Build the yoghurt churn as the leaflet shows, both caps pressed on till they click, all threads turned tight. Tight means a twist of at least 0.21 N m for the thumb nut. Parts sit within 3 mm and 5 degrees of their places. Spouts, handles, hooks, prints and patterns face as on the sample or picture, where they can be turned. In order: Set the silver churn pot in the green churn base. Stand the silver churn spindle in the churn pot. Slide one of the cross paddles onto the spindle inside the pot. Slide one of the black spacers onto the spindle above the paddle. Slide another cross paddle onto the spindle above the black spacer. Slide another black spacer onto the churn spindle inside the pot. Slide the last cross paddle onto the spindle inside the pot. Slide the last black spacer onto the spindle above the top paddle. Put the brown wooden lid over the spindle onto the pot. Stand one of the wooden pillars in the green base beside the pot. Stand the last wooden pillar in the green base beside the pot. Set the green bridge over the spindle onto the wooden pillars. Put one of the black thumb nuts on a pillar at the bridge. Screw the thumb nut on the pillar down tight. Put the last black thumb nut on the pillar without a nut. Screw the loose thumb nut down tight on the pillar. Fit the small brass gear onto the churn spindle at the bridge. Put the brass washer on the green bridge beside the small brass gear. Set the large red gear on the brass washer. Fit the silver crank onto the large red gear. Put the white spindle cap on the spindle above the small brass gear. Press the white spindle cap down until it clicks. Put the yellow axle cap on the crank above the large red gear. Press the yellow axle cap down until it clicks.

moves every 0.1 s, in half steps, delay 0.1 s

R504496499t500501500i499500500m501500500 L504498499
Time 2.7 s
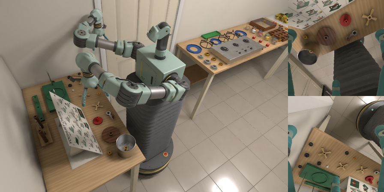C548 R425709576500600500557500418142t500418647i571541647m429541647e415657508 L443695424500600500443500582142t500582647i571459647m429459647e497641379

R512496495t500504501i495497502m505497502 L515500492
R527496488t500517505i479488506m521488506 L536502480
R550498476t500505501i494496502m506496502 L565504462499500502500
R574496465t500517503i478487504m522487504 L594508442
R589496457t500493497i509505496m491505496 L613510429
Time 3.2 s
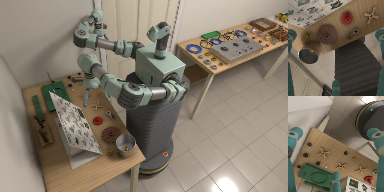C548 R428709575500600500557500418121t500429650i558534651m442534651e415656507 L447695421500600500443500582142t500582647i571459647m429459647e500641375

R596496455t500506501i491495501m509495501 L623512424
R586496460t500489496i515508495m485508495 L619512423
R570498470 L609512422
R546498481 L591510412
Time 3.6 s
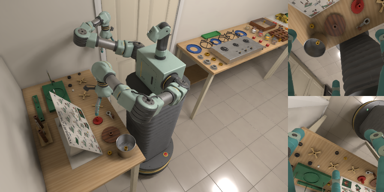C548 R442709568500600500556500417117t500430649i556532651m444532651e417652504 L465697409499600500443499582142t500582647i571459647m429459647e515643360

L575512398
R510498495t500499500 L564512386
L562512379
Ri500501500m500501500 L566512378
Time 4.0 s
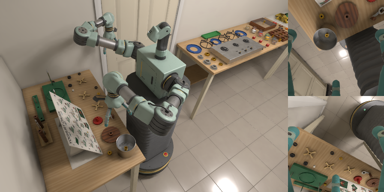C548 R447709566500600500556500417139t500422646i567538647m433538647e417650504 L478699394499600500443499582142t500582647i571459647m429459647e533645349

L572512380
L580512389
L587512398
L596512409
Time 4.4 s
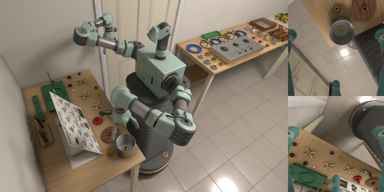C548 R447709565500600500556500417140t500422647i568539647m432539647e417650504 L489702374499600500443499582142t500582647i571459647m429459647e552649342

L607510423
L616510434
L625512445
L630512454
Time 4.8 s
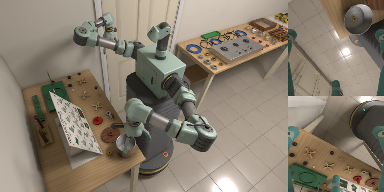C548 R448708565500600500556500417140t500422647i568539647m432539647e417650503 L505704360499600500443499582142t500582647i571459647m429459647e573654340

L634512463
L634512474
L636512483
L631512492
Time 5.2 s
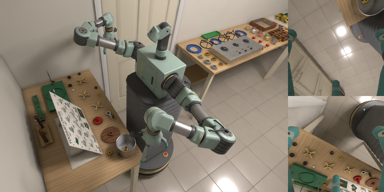C548 R448708565500600500556500417140t500422647i568539647m432539647e417650503 L527706353499600500443499582142t500582647i571459647m429459647e595663343

L624510500
L606508509
L586506513
L559504513
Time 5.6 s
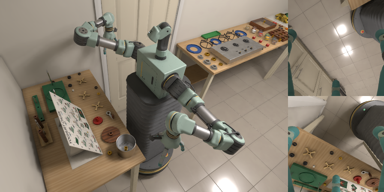C548 R448708565500600500556500417140t500422647i568539647m432539647e417650503 L547708352499600500443499582142t500582647i571459647m429459647e612677350

hold
L513498504
hold
hold
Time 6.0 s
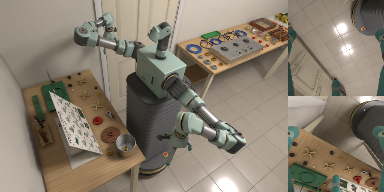C548 R448708565500600500556500417140t500422647i568539647m432539647e417650503 L554709353499600500443500582142t500582647i571459647m429459647e617683353

hold
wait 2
R503498505 L503496503
R503498505 L503494503
hold
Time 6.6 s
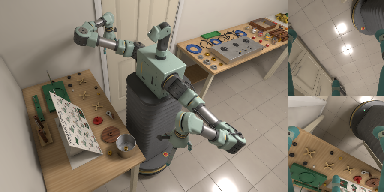C548 R448708565500600500556500417140t500422647i568539647m432539647e417650503 L555709353500600500443500582142t500582647i571459647m429459647e617682353

hold
R503498503
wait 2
R501498503 B500499505
B499494518
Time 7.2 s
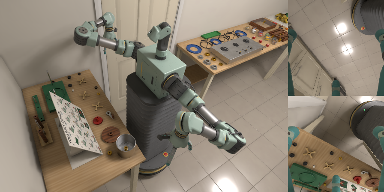C548 R448708566500600500557500417140t500422647i568539647m432539647e417650504 L555709353499600500443500582142t500582647i571459647m429459647e617682353

B499488537
B499482555
B499480564
B498479565
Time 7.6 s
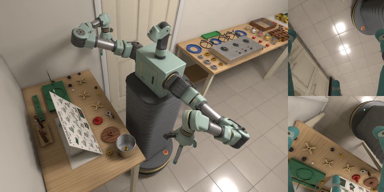C548 R439708560500600500563500423140t500422647i568539647m432539647e414650496 L564709358499600500436499577142t500582647i571459647m429459647e626682364

B498482557
B499486542
B500493523
B499496514
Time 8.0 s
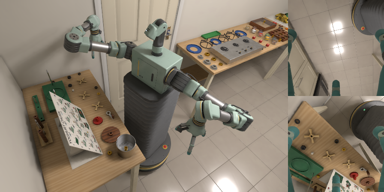C548 R423709550500600500575500434140t500422647i568539647m432539647e409650482 L578708370500600500425500566142t500582647i571459647m429459647e639682385

B497494523
B495488542
B494483558
B493480565
